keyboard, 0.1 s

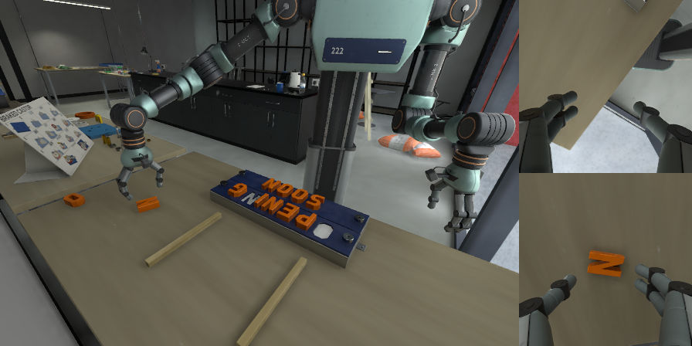R -365 408 651, -1 100 -1, -70 -1 -72, 82, tips 0 -50 145, 12 49 146, -12 49 147. L 495 373 497, 0 100 0, 9 0 100, 79, tips 0 49 145, 12 -48 147, -12 -47 146. Base. Camera 479, 1 46 89, 100 -3 0

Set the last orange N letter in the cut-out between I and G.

R> f3
